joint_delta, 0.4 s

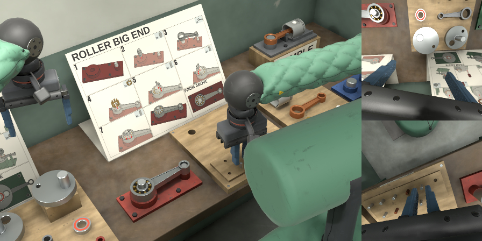R joints 96 38 -83 135 -82 93 -89, 537 -7 906, 0 0 -100, -11 99 0, 17. L joints 145 66 -119 119 113 -101 50, 630 431 1083, 2 5 -100, -2 100 4, 110. Torso joints 480. Camera -211 351 1743, 73 -21 -65, -31 -95 -5

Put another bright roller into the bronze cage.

R494498494499490497500500 L500501499499500499498500
